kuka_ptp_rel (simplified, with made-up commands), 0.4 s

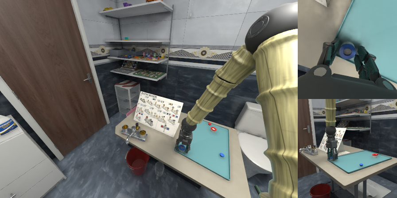R joints 136 12 5 126 -51 -15 66, 580 -243 34, 1 0 -100, -36 -93 -1, 56. Torso joints 631. Base. Camera 141 0 703, 86 0 -51, 0 -100 0

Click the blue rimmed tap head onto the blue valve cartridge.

PTP_REL {A1 1.03, A2 0.79, A3 0.44, A4 0.30, A5 -0.21, A6 -1.19, A7 0.04}
GRIP(32.5)
